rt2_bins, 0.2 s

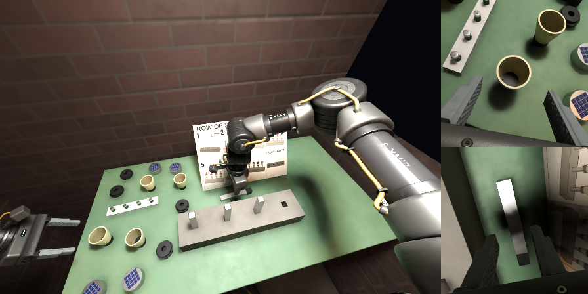R 475 -66 78, 0 -1 -100, 97 26 0, 39. L 289 455 120, 24 -60 -77, -93 -37 0, 74. Base. Camera 131 -1 662, 70 -1 -71, -2 -100 0

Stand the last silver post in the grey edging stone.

0 127 128 114 128 128 128 165 128 128 128 128 128 128 84 128 128 128
